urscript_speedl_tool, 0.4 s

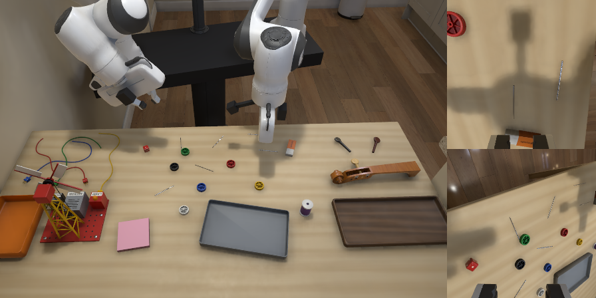R -214 584 692, 55 84 -4, 82 -54 -20, 40. L 113 648 655, 0 100 0, 10 0 99, 19. Camera 738, 0 75 66, 100 1 0

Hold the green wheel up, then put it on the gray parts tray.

speedl(in_tool([-0.056, 0.005, 0.073, -0.18, 0.17, 1.74]), a=5) # right
rq_move(128) # right
speedl(in_tool([0.001, -0.001, 0.006, 0.00, 0.00, 0.01]), a=5) # left
rq_move(195) # left
